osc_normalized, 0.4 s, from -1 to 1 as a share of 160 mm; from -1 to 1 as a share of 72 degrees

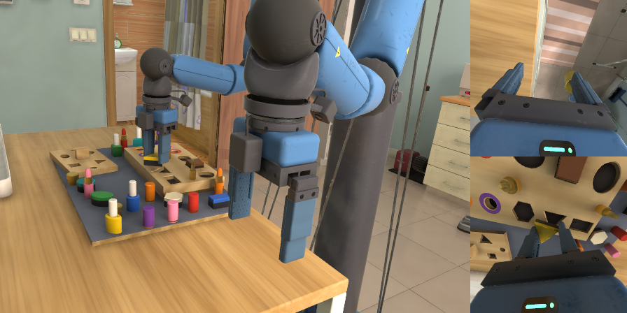R 421 -170 81, 0 0 -100, -41 91 0, 39. L 504 385 185, 0 0 -100, 0 100 0, 94. Base. Camera 761 705 409, -52 -79 -32, -85 53 7

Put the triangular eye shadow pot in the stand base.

[-0.085, 0.070, -0.047, -0.001, -0.004, 0.061, 0.22, 0.000, 0.000, 0.000, 0.000, 0.000, 0.000, -1.00, 0.000, 0.000, 0.000]
